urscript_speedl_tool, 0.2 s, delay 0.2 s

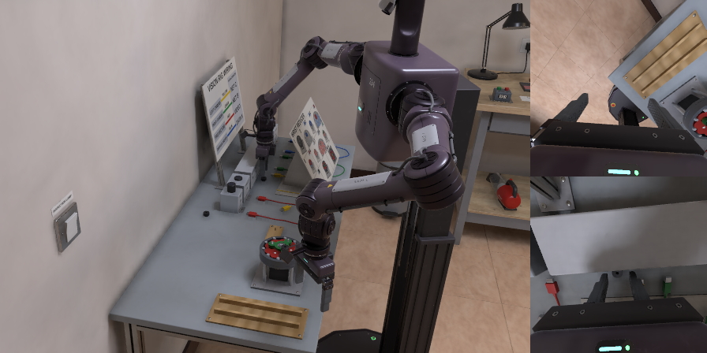R 27 1022 1975, 0 100 0, 22 0 98, 38. L 145 898 1077, 1 100 1, -47 0 88, 109. Base. Camera 1069, 1 47 88, 100 -3 0

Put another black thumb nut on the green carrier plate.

speedl(in_tool([0.000, 0.000, 0.000, 0.00, 0.00, 0.00]), a=5) # right
rq_move(168) # right
speedl(in_tool([0.000, 0.000, 0.000, 0.00, 0.00, 0.00]), a=5) # left
rq_move(3) # left
set_base([0.000, 0.000, 0.00])
